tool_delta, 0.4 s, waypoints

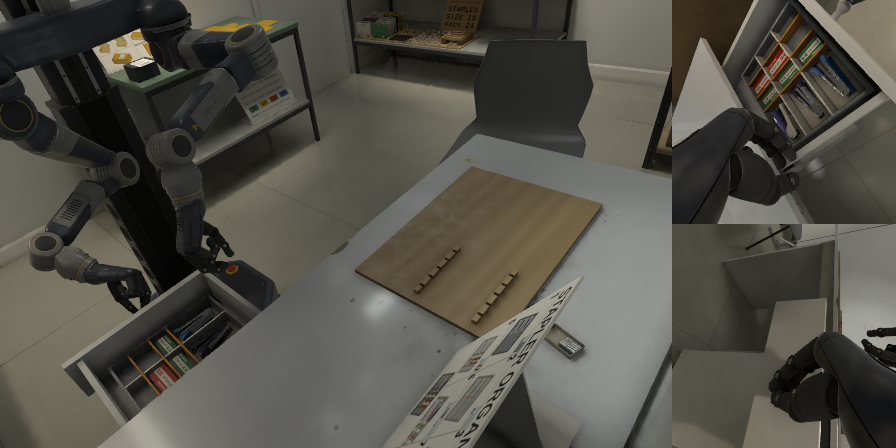R -566 708 685, 34 75 -56, 89 -6 46, 0, tips 15 41 125, 23 50 125, 6 49 125, -10 41 61, -22 40 55. L -323 575 677, 53 85 9, 52 -40 75, 11, tips 15 -34 125, 23 -59 125, 6 -59 125, -10 -40 66, -22 -39 59. Base. Camera 1397, -10 61 79, 99 16 0

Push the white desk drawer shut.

R454520542499490500500t500503499i500499500m500499500r500500501l500500500 L500500501500500500499t500500500i500500500m500499500r500500500l500500500 B500500500
